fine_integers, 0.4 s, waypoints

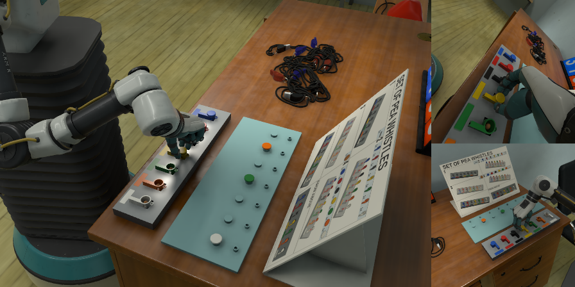R 442 -255 47, 1 5 -100, 35 93 5, 21, tips 15 28 125, 24 64 125, 7 64 126, -10 41 61, -21 40 55. Camera 570 -971 701, -5 75 -66, 100 7 0
44212,-25486,4660,5652,30855,855,2128,1531,2794,12475,2400,6415,12515,683,6429,12581,-957,4078,6076,-2145,4023,5522

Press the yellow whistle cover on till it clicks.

44520,-24979,6367,5625,30731,1100,2847,1537,2467,12481,2404,6822,12523,684,6920,12579,-957,3978,6376,-2145,4023,5722
